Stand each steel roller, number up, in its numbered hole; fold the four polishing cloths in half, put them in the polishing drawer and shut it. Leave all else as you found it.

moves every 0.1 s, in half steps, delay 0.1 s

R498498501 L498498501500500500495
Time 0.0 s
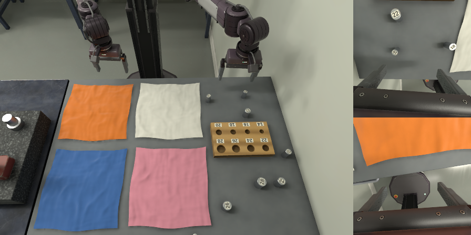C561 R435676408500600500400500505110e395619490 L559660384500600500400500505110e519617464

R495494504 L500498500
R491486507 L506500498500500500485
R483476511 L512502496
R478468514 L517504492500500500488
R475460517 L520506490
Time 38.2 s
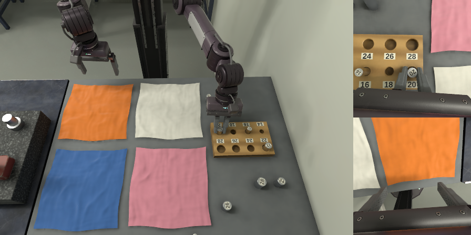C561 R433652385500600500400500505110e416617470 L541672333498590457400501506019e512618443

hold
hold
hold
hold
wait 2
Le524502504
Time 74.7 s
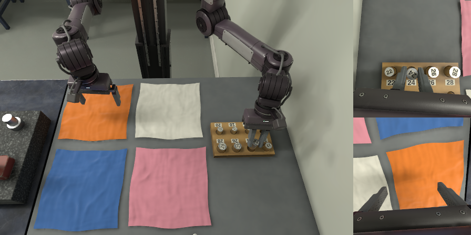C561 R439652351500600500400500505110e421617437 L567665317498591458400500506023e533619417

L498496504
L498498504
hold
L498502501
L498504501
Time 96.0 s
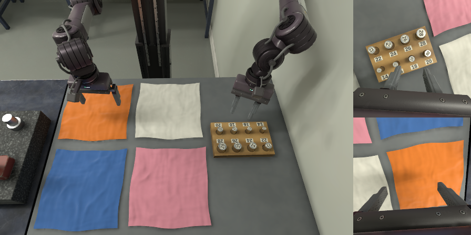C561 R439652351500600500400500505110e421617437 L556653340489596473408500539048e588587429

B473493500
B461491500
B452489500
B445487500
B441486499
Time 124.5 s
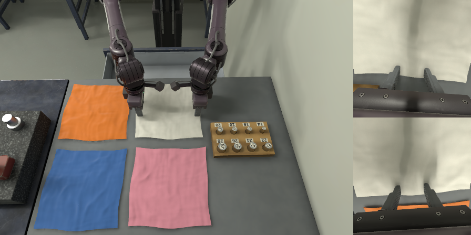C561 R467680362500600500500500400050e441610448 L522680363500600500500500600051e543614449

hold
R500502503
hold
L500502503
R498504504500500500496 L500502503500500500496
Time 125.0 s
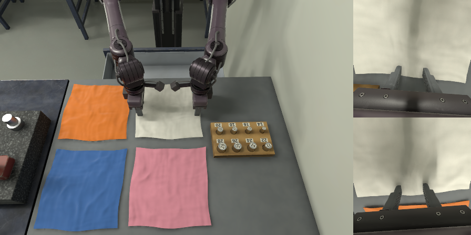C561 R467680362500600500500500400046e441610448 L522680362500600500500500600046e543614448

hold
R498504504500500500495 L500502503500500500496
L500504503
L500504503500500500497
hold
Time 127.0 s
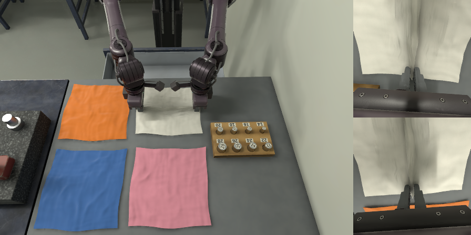C561 R467680362500600500500500400006e441610448 L522680362500600500499500600006e544614449

R500504503 L500506503500500500495
hold
L500504503
hold
hold
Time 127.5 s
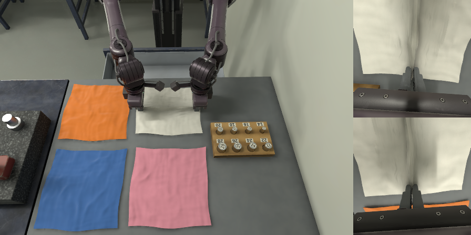C561 R467680362500600499500499400002e441610448 L522680362500600499499501600005e544614449

hold
L499506506
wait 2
R500498503 L501500504
R498492504 L501494504
R497484502 L498484504
R498474504 L498474504
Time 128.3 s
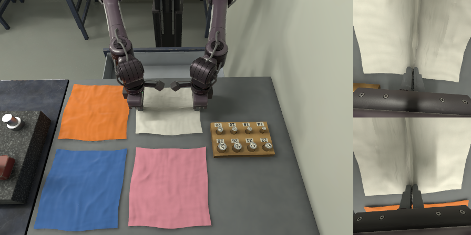C561 R467679362500600500500500400002e441610449 L523679362500600500499500600002e543614449

R500466503 L501466504
R500462503 L501462504
R500458503 L500458503
R500458503 L498456501502502499500
R500456503 L498456501
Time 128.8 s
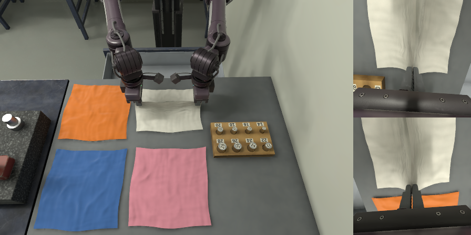C561 R467669362500600499500499400002e442611450 L522669363500600500500500600002e541614450

R500456503 L500454503
R500454503 L500454503
R500454503 L500456503
R498458501 L500458503
R498462501 L500462503
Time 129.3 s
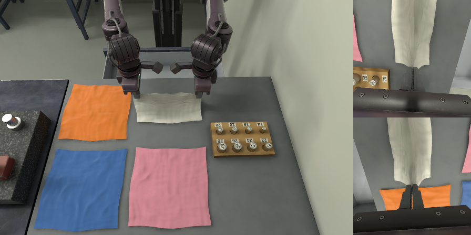C561 R467657362500600500500500400002e443611450 L522657363500600500500500600002e537614450

R500468503 L498468501
R498474504 L498472501
R500478503501500502500 L500478503
R500484503 L501484502
L501492502
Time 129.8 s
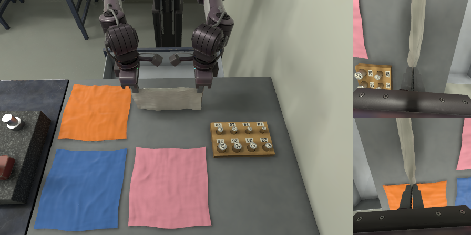C561 R467649362500600500500500400002e444610449 L522649363500600500500500600002e534613449

hold
R498498501
hold
L500498503
hold
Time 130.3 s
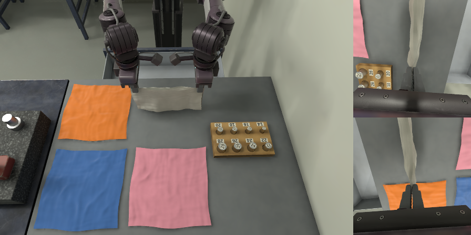C561 R467649362500600500500500400002e444610449 L522649362500600500500500600002e534613449

hold
hold
hold
hold
R503498508 L503500508
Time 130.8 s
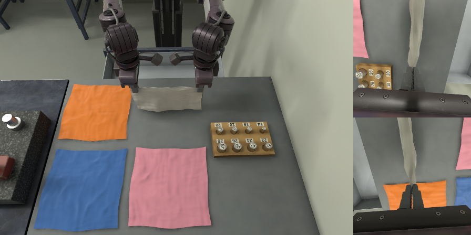C561 R467649362500600500500500400002e444610449 L522649362500600500500500600002e534613449

R508500517e494504505 L508500517
R513500523e493506511 L513498523
R516500530e498506514 L516498530
R521500537e500508520 L521500537
R523502543e500510523 L525502541
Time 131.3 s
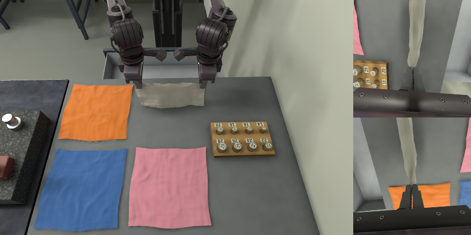C561 R471649367500600500500500400002e443611452 L526649368500600500500500600002e533614453

R526502546502498499500e500510526 L527502547500498500500
R528502549e501510527 L529502551
R531502549500500500500 L529502551e505508542
R531500549 L529500551e508508542
R529500551 L531500549e505506542
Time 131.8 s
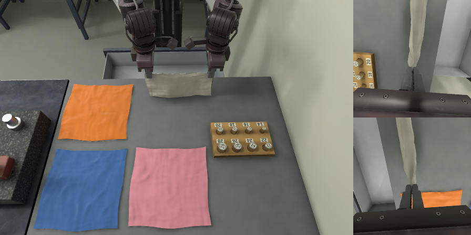C561 R479650380500600500501500400002e443615460 L534650381500600500499500600002e533617465

R529502551 L531502549e506504543
R529502551 L529502551e509502544
R529502551500498500500 L529502551500498500500e503500543
R528506549 L527504550e502498544
R524510550 L525508551e508496549
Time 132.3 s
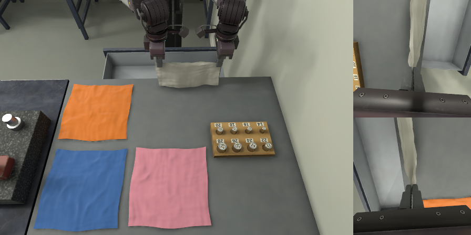C561 R488650394500600500501500400002e441617468 L543651394500600500498500600002e534618479

R522514551 L522514551e508494549
R519518551 L519520551e509492551
R515530544 L513530546e515492549
R510540535 L508540537e514492540
R504548522 L506548523e511494527
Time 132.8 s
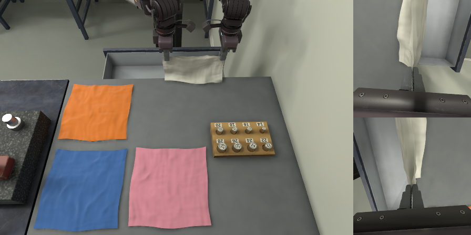C561 R493656406500600500501500400002e438618475 L548656406500600500498500600002e536616494

R501554512 L503552510e514498515
R501556504 L500556503
R500556500 L498556501
R498552501 L500552503
R500546503 L498548504
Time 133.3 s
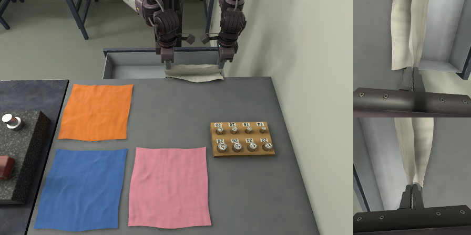C561 R494672408500600500501500400002e436619478 L549672409500600500498500600002e541615498

R500540503499500498500 L498540504
R500532503 L498532501
R500524503 L498522501
R498516501 L498516501
R498506501
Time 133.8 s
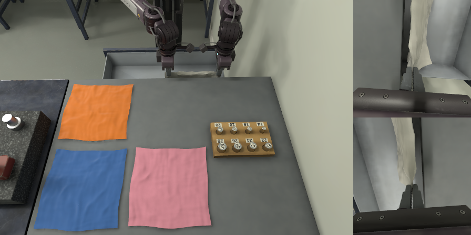C561 R494682408500600500501500400002e437619478 L549682409500600500498500600002e544615498

R497502502
hold
hold
hold
hold
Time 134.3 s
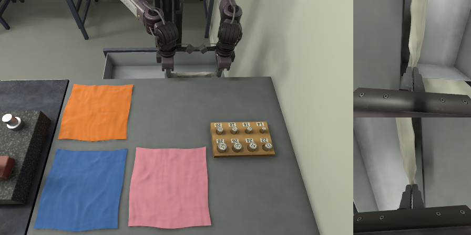C561 R494683408500600500501500400002e437619478 L549683409500600500498500600002e545615498

L498500501
L498502501
L498500501
hold
hold
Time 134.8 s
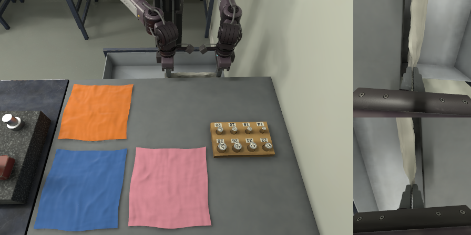C561 R494683408500600500501500400002e437619478 L549683409500600500498500600002e545615498

hold
hold
hold
hold
hold
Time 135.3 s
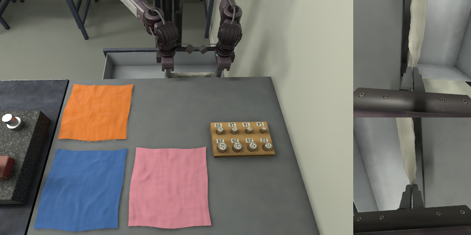C561 R494683408500600500501500400002e437619478 L549683409500600500498500600002e545615498

hold
hold
hold
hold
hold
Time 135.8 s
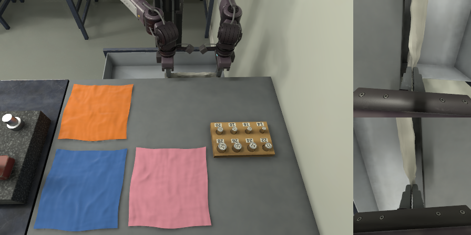C561 R494683408500600500501500400002e437619478 L549683409500600500498500600002e545615498

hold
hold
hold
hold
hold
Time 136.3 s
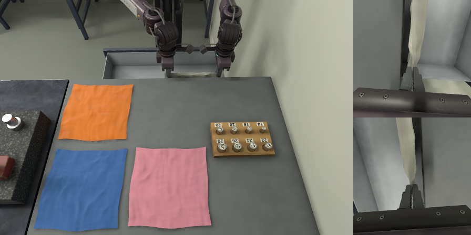C561 R494683408500600500501500400002e437619478 L549683409500600500498500600002e545615498

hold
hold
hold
R500502503 L498502501
R500506503 L498506504
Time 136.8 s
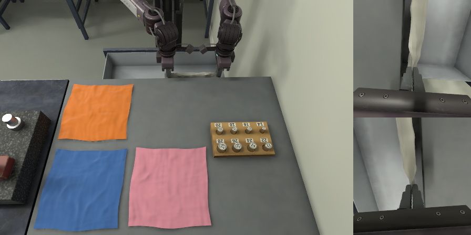C561 R494683408500600500501500400002e437619478 L549683409500600500498500600002e545615498

R498510504 L499510506
R497512505 L499514508
R497516512 L497514512
R498518517 L498514517
R499516521 L499514521
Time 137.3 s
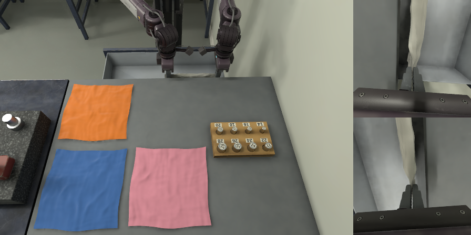C561 R494686410500600500501500400002e436619479 L549686411500600500498500600002e546615499

R499514524 L499514524
R497514525 L500514526
R497514525 L500514526
R499516524 L497516525
R499516524 L497516522
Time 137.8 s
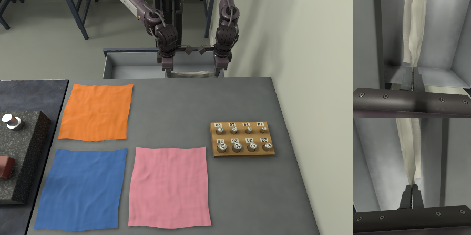C561 R494691416500600500501500400002e434619482 L549691417500600500498500600002e547613504

R499518524 L499518524
R499518524 L499518524
R497518522 L499518521
R499518521 L499518521
R499520521 L499518521
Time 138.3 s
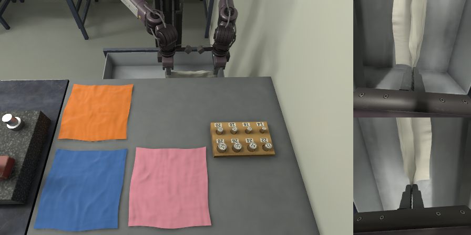C561 R494696422500600500501500400002e432619485 L549696423500600500498500600002e550612508

R497520522 L499518521
R499518524 L497518522
R499518524 L499518524
R497518522 L499518521
R499518521 L499518521
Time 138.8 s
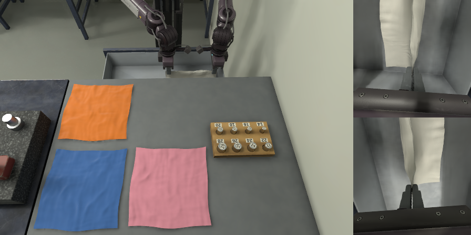C561 R494702428500600500501500400002e431619487 L549702429500600500498500600002e552610511

R499518521 L499516521e500494510
R498516520 L498516520e499494508
R498514517 L498514517e502496506
R498510514 L498510514
R499508511 L499508511
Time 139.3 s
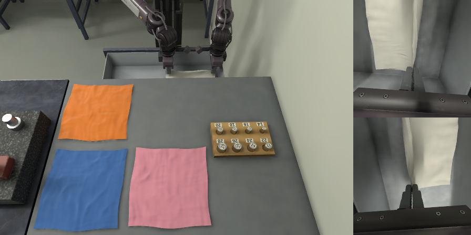C561 R494707433500600500501500400002e430618488 L549707434500600500498500600002e553609513

R499506508 L499504508
L499502506
hold
hold
hold
R499498506500500500510 L498498504500502500510
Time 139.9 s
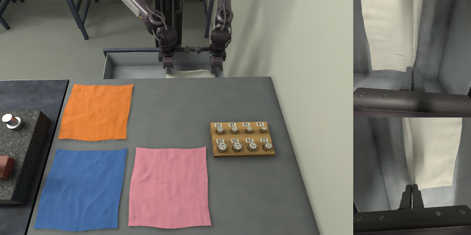C561 R493708434500600500501500400002e430618489 L549708435500600500498500600002e553608513

R500498510500500500513 L499496508500502500513
R498498514 L500496513
R497498515500500500522 L500498516499500498522
R498498514 L500498516
R500498513500500500509 L498498514500500500506
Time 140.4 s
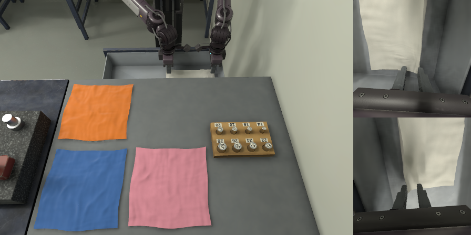C561 R493707437500600500501500400025e429618490 L549707438500600500499500600024e554607515

R500498513 L499498511
R499498511 L499498511
hold
hold
hold
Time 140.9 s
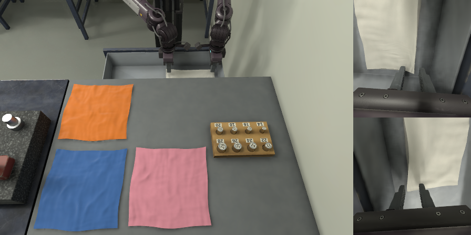C561 R494707439500600500501500400030e428618491 L549707440500600500499500600029e554606517

R498494501 L498492501
R500486503 L500484503
R500478503 L500478503
R500470503498500501503 L498470501499500498503
R497464502 L498462501
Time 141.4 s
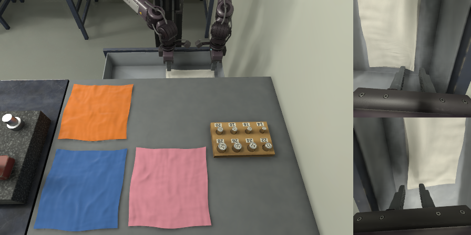C561 R494704439500600500501500400030e427618491 L549703440500600500499500600029e554605518

R497456500500500500504 L498456501500498500504
R499452496 L500452497
R499450493500500500504 L499450493500500500508
R500450487 L499450488
R499450483500500500503 L500450484500500500503
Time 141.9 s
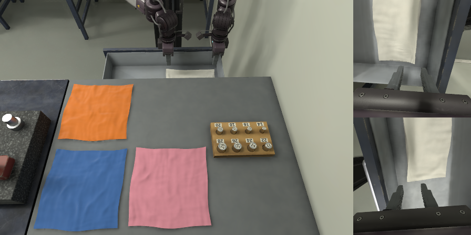C561 R494691438500600500501500400038e423618491 L549691439500600500499500600037e552602522

R498450481 L499452483
R499452483 L498452481
R500454484 L499454483
R500458484500498500504 L499456486500500500504
R500464487 L499464488
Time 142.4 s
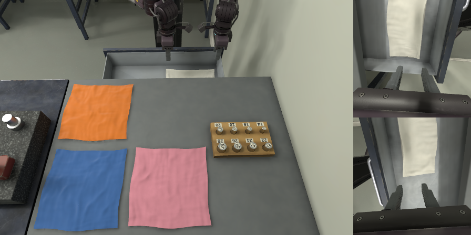C561 R494678433500600500501500400045e423618490 L549678433500600500499500600045e545603521

R500470490500500500500 L500470490
R499478493 L499478493
R499484496 L499484496
hold
L498496501
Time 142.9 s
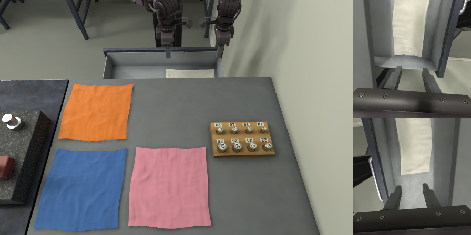C561 R494671430500600500502500400045e424618488 L549671431500600500499500600044e540605519

hold
hold
R494494492500500500503 L495496494500500500503
R490488480 L491490482
R484482470 L484482467
R481478459500502500504 L478478456500500500505
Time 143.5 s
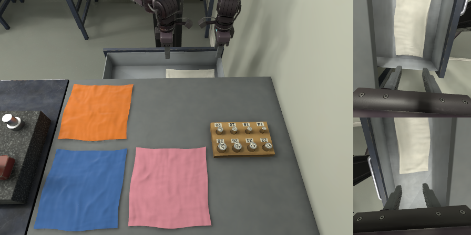C561 R493670428500600500502500400045e425618488 L548670429500600500499500600044e540606517

R475474446 L474476444
R469474435 L469474435
R465476426 L466478425
R463482420 L466484418
R463490414 L465490413
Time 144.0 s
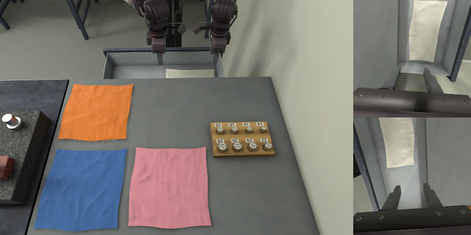C561 R485664411500600500501500400049e431619483 L540664412500600500499500600049e541614501

R463496414 L465494413
R465498416 L463496414
R465498416497502500500 L463498414498502501500
R463498414 L465498413
R463498414 L465496413
